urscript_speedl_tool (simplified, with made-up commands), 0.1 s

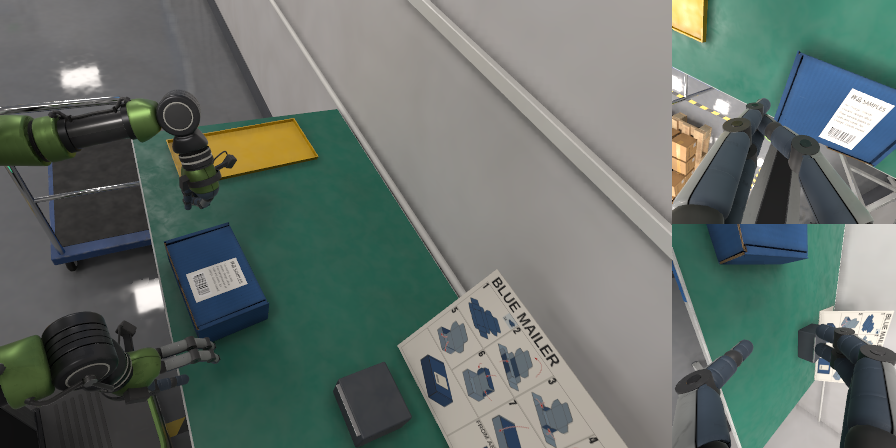R -128 761 274, 68 64 36, 57 -77 30, 69, tips 0 -44 145, 12 43 146, -12 42 147. L -185 732 610, -13 99 12, 67 17 -72, 0, tips 0 -23 140, 12 -24 157, -12 -26 158. Base. Camera 913, 12 76 63, 99 -16 0

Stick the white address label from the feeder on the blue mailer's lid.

right: speedl(in_tool([0.000, 0.000, 0.000, 0.00, 0.00, 0.00]), a=5)
right: rq_move(115)
right: set_thumb([0.000, 0.000, 0.000])
right: set_index([0.000, 0.000, 0.000])
right: set_middle([0.000, 0.000, 0.000])
left: speedl(in_tool([0.000, 0.000, 0.000, 0.00, 0.00, 0.00]), a=5)
left: rq_move(255)
left: set_thumb([0.000, 0.000, 0.000])
left: set_index([0.000, -0.006, 0.011])
left: set_middle([0.000, 0.000, 0.000])
set_base([0.000, 0.000, 0.00])
